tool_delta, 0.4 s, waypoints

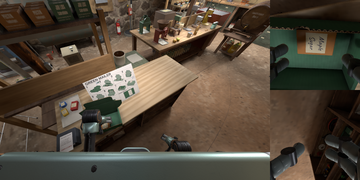R 247 805 110, -3 96 29, -77 -21 60, 30, tips 0 -24 146, 12 23 147, -12 23 147. L -233 678 201, -6 99 15, -94 0 -34, 79, tips 0 49 145, 12 -47 146, -12 -47 147. Base. Head 0 53. Camera 1619, 0 80 60, 100 0 0

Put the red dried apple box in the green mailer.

R500500500t500500500i500499500m500499500 L460614409486505458519t500510500i500490500m500490500 B500500500
